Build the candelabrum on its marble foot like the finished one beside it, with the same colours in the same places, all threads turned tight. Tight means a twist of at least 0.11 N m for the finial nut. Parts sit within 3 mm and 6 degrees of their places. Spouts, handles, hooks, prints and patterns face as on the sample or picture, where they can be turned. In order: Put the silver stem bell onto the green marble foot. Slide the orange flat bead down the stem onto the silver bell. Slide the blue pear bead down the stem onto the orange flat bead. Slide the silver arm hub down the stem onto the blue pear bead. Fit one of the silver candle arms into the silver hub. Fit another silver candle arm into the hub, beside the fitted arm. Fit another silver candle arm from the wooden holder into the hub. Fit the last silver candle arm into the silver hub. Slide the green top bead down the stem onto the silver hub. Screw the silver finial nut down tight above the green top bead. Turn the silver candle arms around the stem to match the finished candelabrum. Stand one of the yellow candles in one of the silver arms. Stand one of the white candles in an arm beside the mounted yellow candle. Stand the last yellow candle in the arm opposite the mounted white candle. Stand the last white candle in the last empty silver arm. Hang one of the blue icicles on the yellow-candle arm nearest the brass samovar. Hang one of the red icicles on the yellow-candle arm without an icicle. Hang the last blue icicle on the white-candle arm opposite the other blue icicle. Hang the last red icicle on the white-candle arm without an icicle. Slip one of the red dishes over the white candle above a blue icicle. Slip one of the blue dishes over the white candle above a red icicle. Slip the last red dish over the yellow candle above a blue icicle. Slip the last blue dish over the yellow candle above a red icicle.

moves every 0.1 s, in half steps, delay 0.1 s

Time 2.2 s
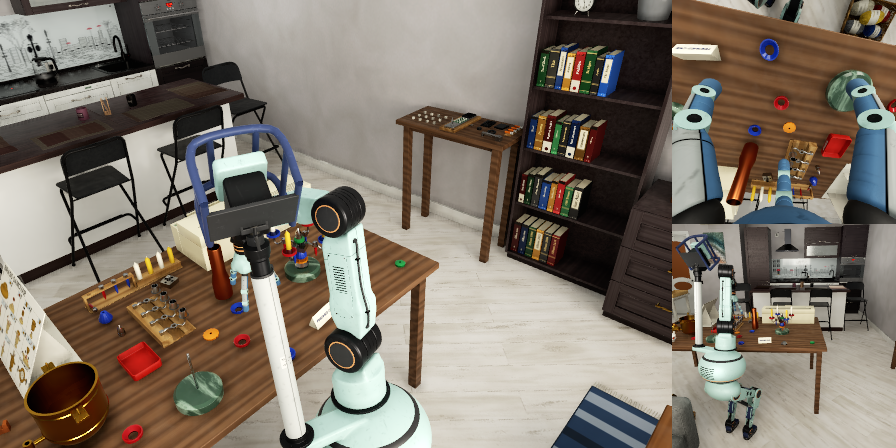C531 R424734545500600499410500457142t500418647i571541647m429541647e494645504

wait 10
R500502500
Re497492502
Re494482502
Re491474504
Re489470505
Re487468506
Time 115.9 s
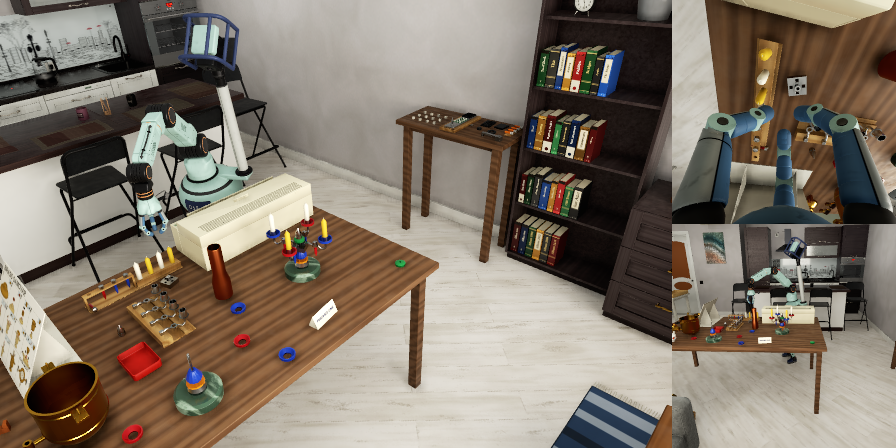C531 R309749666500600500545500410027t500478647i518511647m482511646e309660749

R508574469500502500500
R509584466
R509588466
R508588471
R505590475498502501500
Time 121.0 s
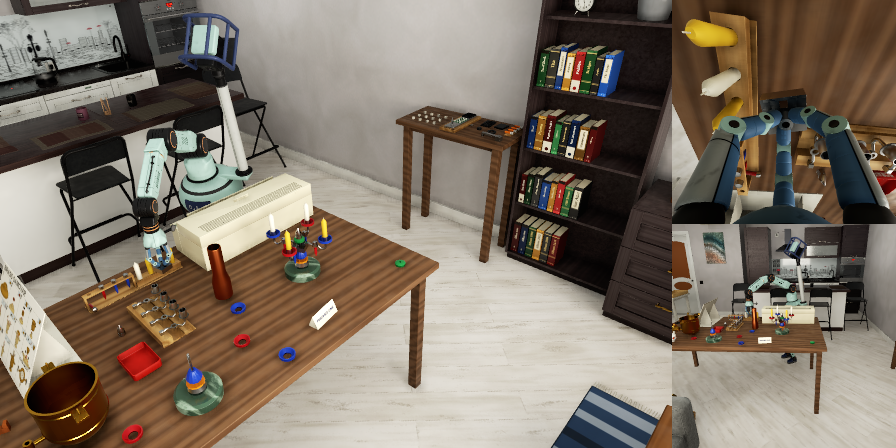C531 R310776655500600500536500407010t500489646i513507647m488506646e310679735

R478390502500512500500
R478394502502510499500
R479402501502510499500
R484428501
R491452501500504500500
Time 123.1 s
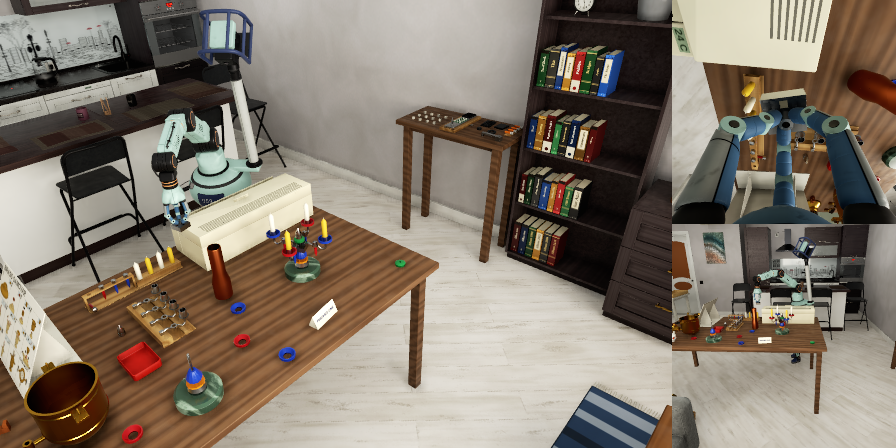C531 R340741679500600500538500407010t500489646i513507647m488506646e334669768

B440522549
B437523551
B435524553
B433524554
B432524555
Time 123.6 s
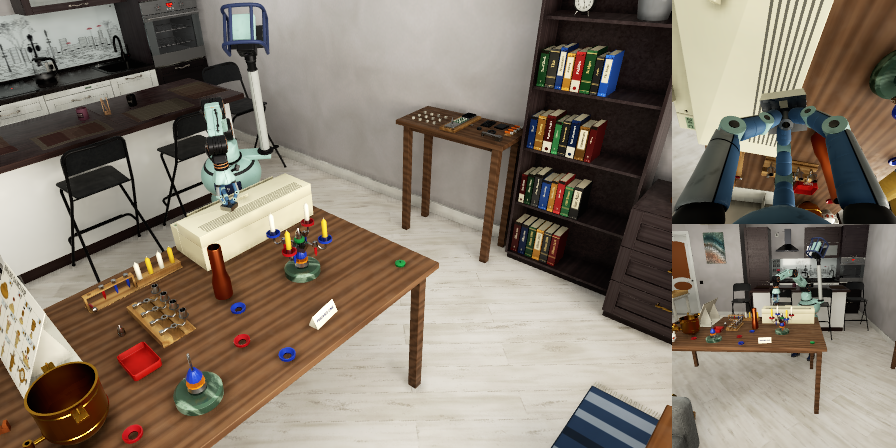C531 R379741713500600500553500415010t500489646i513507647m488506646e356669796

B432524555
B435524554
B437523552
B439522550
Rm517494490 B443521547
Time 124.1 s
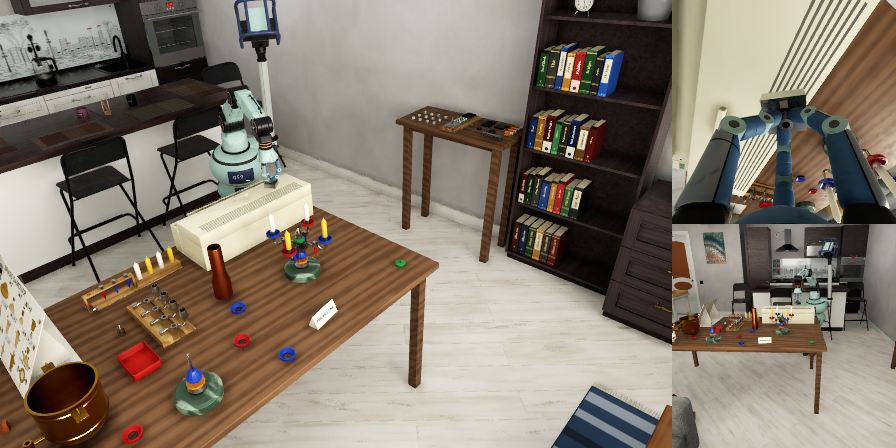C531 R417741762500600500569500428010t500489646i513507647m488506646e378669838

B448520542
B453518538
B458516535
B464514530
B470512524
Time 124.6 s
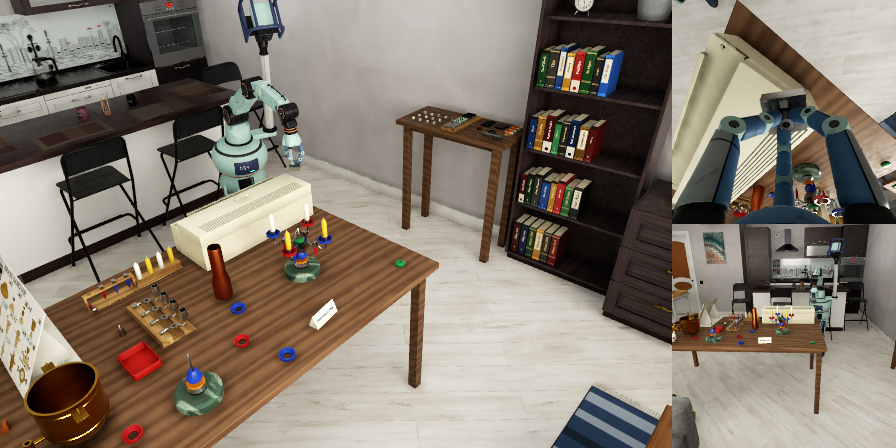C531 R439741804500600500580500440010t500489646i513507647m489507646e389669873

B477509519
B485506513
B492503507
B500502504
B509504510
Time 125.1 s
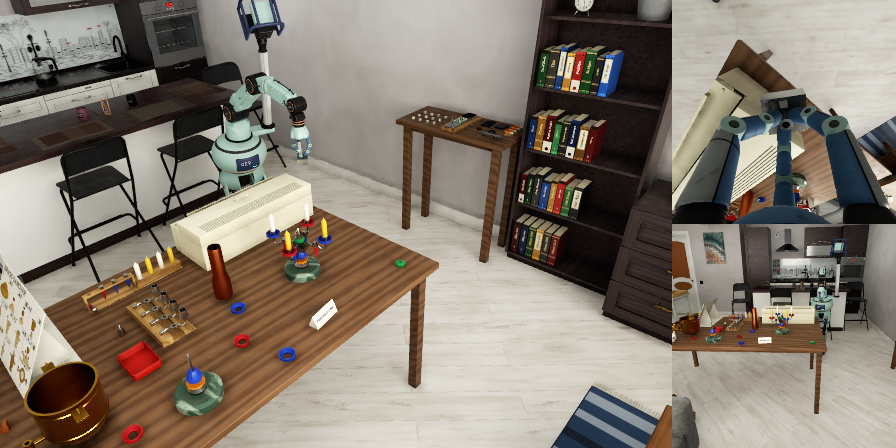C531 R446741822500600500583500445010t500489646i513507647m489507646e391669888

B519507521
R504500500 B529511533
B537515543
B545519552
B550522560
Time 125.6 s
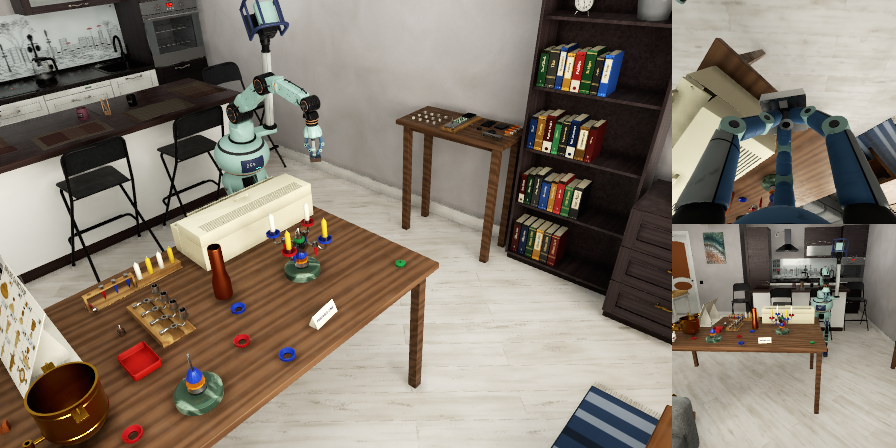C531 R466741824501600500588500453010t500489646i513507647m489507646e406669884

Rt501510495i481492489 B555524566
B559526570
B562527573
B562527573
B561527572
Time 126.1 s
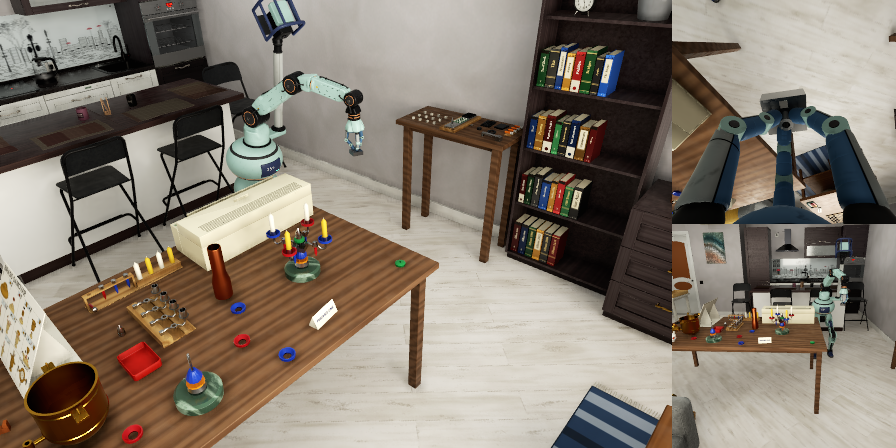C531 R520741838500600500597500476010t500489646i513507647m489507646e446669882

B559526570
B555524566
B549521558
B543518550
B536514542
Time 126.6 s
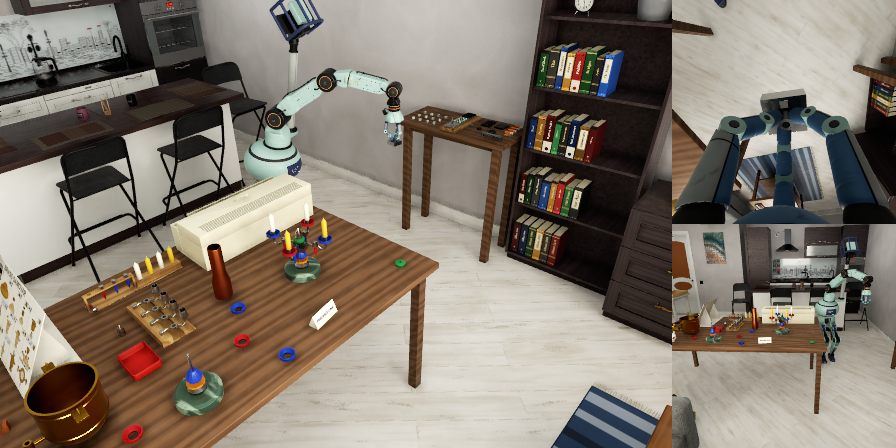C531 R572741868500600500600500503010t500489646i513507647m489507646e491669891

B527510532
B517507521
B508503509
hold
hold
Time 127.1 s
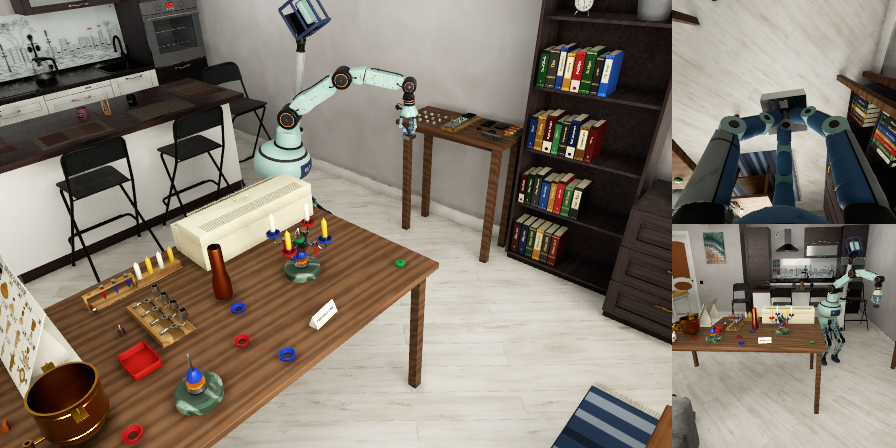C531 R586741881500600500599500512010t500489646i513507647m489507646e501669895

hold
hold
hold
B501500499
B504500498
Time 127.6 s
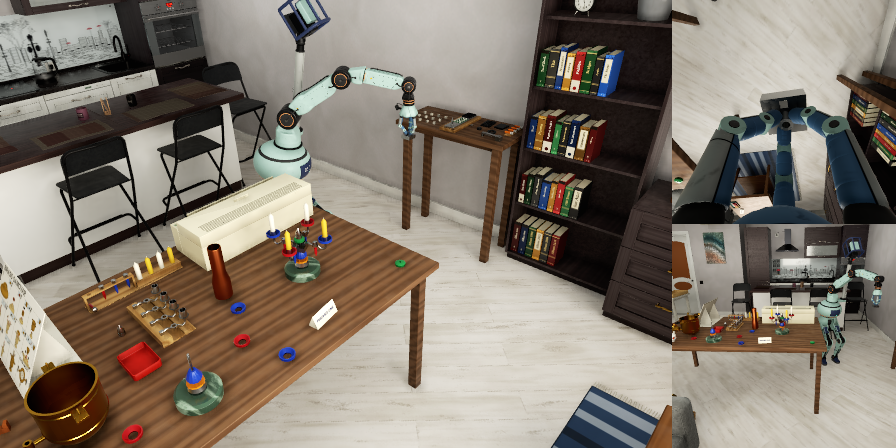C531 R586741880500600501599500512010t500489646i513507647m489507646e501669895

B509500497
B514501495
B518501493
B521501492
B524501491
